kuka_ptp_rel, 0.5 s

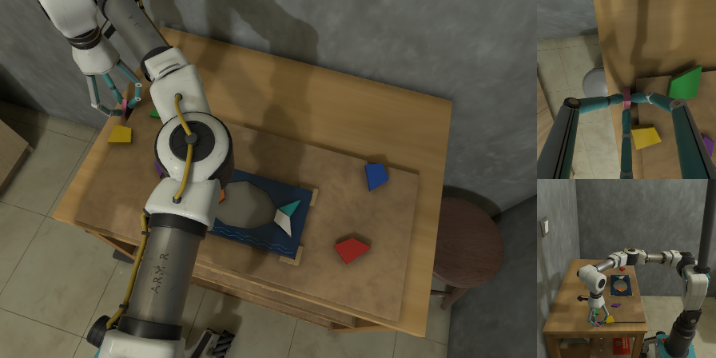R joints 105 -9 -87 52 -89 94 -2, 600 217 26, 0 0 -100, -46 -89 0, 18, tips 0 -12 200, 12 7 200, -17 10 200. Torso joints 198. Base. Camera 292 -288 734, 37 15 -92, 44 -90 3

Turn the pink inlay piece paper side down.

PTP_REL {A1 2.28, A2 5.40, A3 3.35, A4 5.64, A5 2.42, A6 1.03, A7 0.79}
GRIP(14.5)
SET_thumb({thumb_x 0.0, thumb_y 1.5, thumb_z 0.6})
